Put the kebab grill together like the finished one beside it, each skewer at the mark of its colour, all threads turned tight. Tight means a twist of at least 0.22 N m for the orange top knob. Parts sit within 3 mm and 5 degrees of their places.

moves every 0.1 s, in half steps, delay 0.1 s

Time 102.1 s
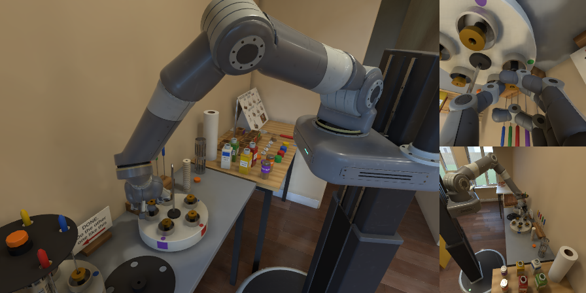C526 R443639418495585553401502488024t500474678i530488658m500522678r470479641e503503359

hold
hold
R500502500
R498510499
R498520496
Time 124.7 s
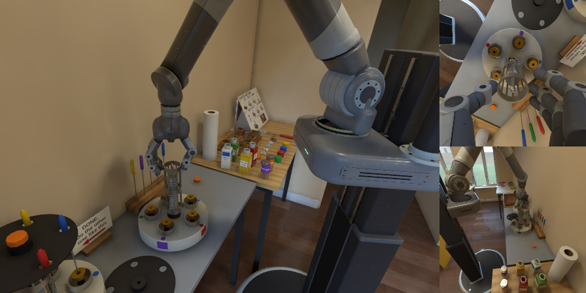C526 R462603422499600500401499488053t500461676i530545678m500537679r470546678e520457398

R497520500
R498518499
R500514500
R502512501
hold
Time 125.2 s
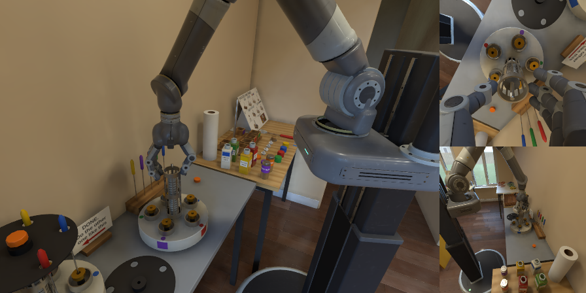C526 R462608422499600500401499488053t500461676i530545678m500537679r470546678e517460399

R500500500
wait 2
R500500500t500501500m500499500
Rt500501500m500499500
Rt500499500i500501500m500501500r500501500
Rt500498500i500503500m500501500r500503500
Rt500497500i500504500m500503500r500504500
Rt500496500i500505500m500504500r500505500
Rt500492500i500502500m500507500r500502500
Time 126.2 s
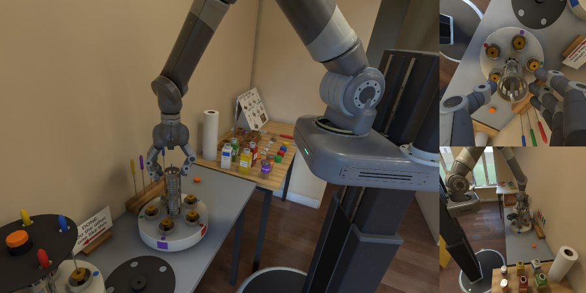C526 R462608422499600500401499488058t500458676i530548678m500540679r470548678e517460399

Rt500494500i500499500m500505499r500499500
Rt500504500i500497500m500495499r500497500
R500486497t500505500i500488500m500494499r500488500
R497468490i500488500m500495500r500488500
R495458477t500501500i500500501m500499500r500499500
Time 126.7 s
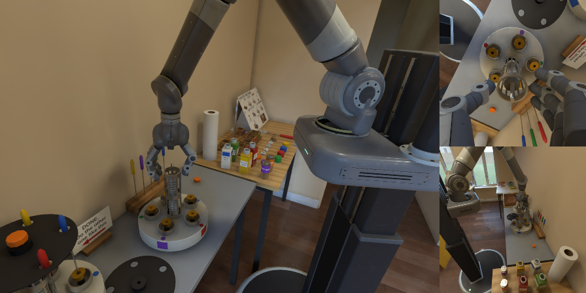C526 R462606422498600500401498488059t500457676i530543678m500540678r470543678e519458398

R492458460t500509499i500499500m500495500r500499500e524484466
R487478446t500519496i500495499m500490499r500495499e512494462
R485506438t500502500i500497500m500498500r500497500
R483540431i500496500r500496500
R480568422i500499500
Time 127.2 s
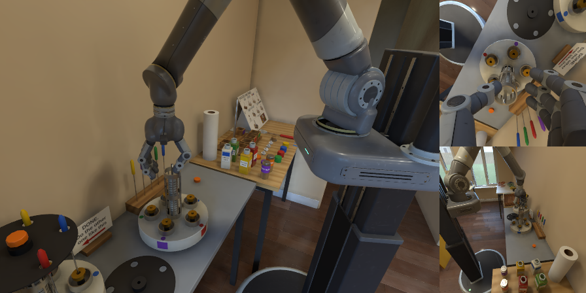C526 R458601408498600500401498488043t500467675i530538678m500534678r470538678e520458389

R480584414500498500500r500499500
R480588414500498500500
R480588417
R480590417
R481592416
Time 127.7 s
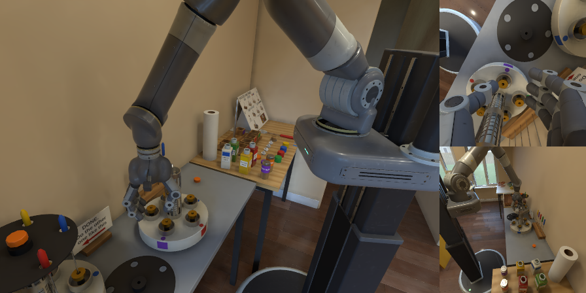C526 R453625385500600501401500487051t500461676i530537678m500536678r470537678e508477375

R480590417
R481588423499498502500
R484584432e482582456
R489566450
R493546468
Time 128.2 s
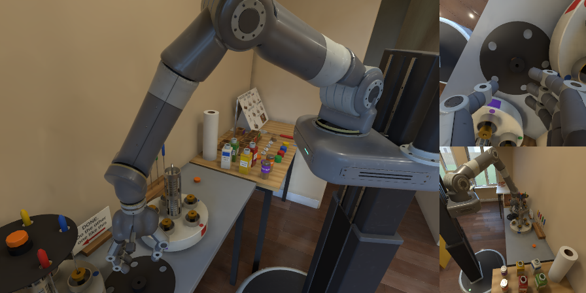C526 R448649364500600501401501486051t500461676i530537678m500536678r470537678e502499362

R495522487
R497506498
hold
R502500501
R502502501
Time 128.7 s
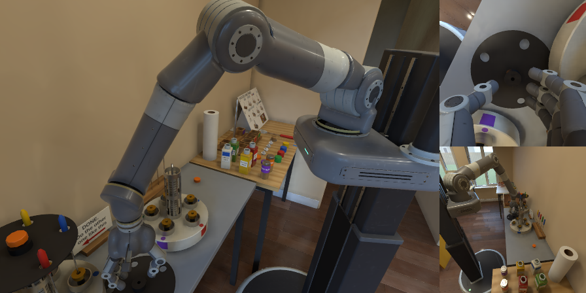C526 R447654361499600500401499486051t500461676i530537678m500536678r470537678e502502362

R500512500498500499500
R498524499
R498532499
R498534499
R500530500
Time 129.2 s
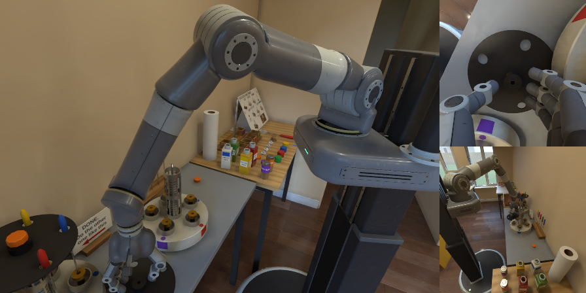C526 R447659361500600500401500486051t500461676i530537678m500536678r470537678e500508362

R499520502
R499510502
R500502500
hold
hold
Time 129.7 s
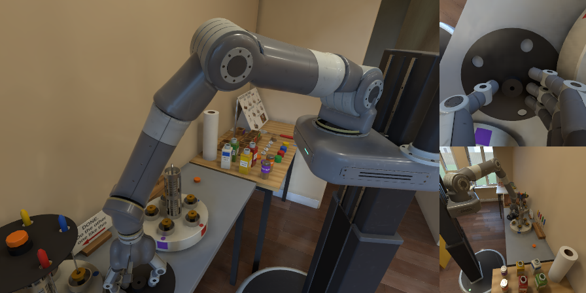C526 R447663361500600500401500486051t500461676i530537678m500536678r470537678e499510363

Rt500508500m500490500
Rt500510500
Rm500492500
hold
Rt500504500m500497500
Rt500505499m500496500
Rt500506499m500494500
Rt500507498m500493499
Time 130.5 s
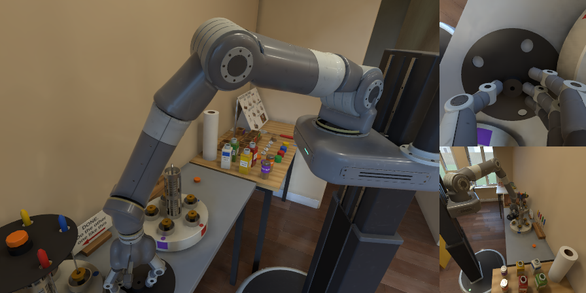C526 R447663361500600500401500486033t500471676i530537678m500528679r470537678e499510363

Rt500508498m500492498
Rt500508497m500491497
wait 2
R515498503
R527498507
R530498506
R528498505
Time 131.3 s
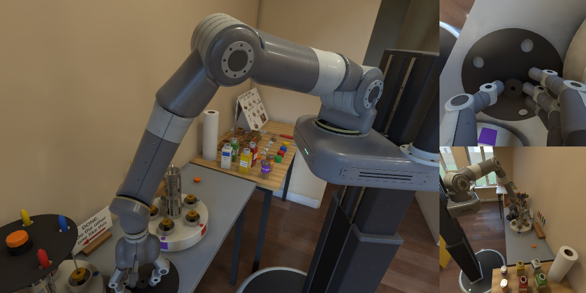C526 R451663362499600499401499486033t500472676i530537678m500528679r470537678e499507363

R518498503
R506498502
hold
hold
R500478500
R500454500
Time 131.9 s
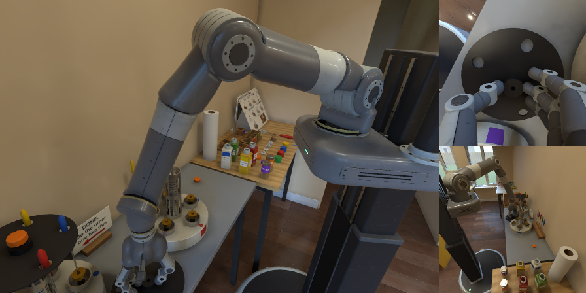C526 R454663362500600500401500486033t500472676i530537678m500528679r470537678e500505363

R500426503
R501404506
R500390510
R502384514e545414505
R504382522e547416509
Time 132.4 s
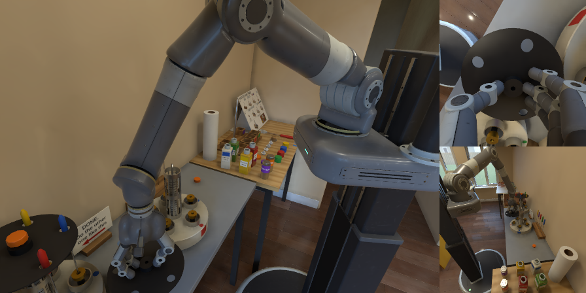C526 R454638364499600499401499486033t500472676i530537678m500528679r470537678e509483365

R505384528e549420518
R505388541501502498500e547424526
R508392555e546430535
R510402569500502497500e543436543
R512412580
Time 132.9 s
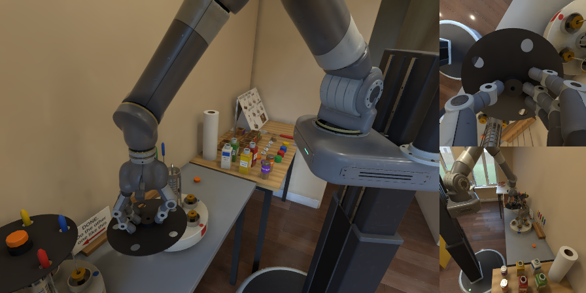C526 R456607375499600499401499487033t500472675i530537678m500528679r470537678e522462374

R513424593501502498500
R514436601
R517458608500502500500
R517478610
R514494608
